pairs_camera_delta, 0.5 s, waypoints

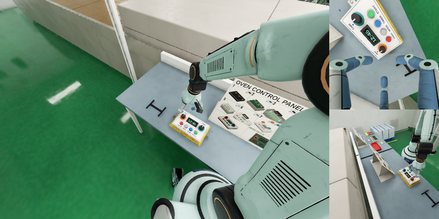R 121 -13 618, -6 49 87, -97 -24 7, 59, tips 0 -37 139, 33 19 140, -32 19 140. Base. Camera 1536, 0 -51 -86

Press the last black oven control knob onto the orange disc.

position x=+0 y=-3 z=-4 rotation rx=-0.2 ry=+0.0 rz=+0.0 grip=+1 thumb thumb_x=+0 thumb_y=-1 thumb_z=+1 index index_x=+1 index_y=+1 index_z=+0 middle middle_x=+0 middle_y=+0 middle_z=+0 | base forward=+0 left=+0 turn_left=+0.0
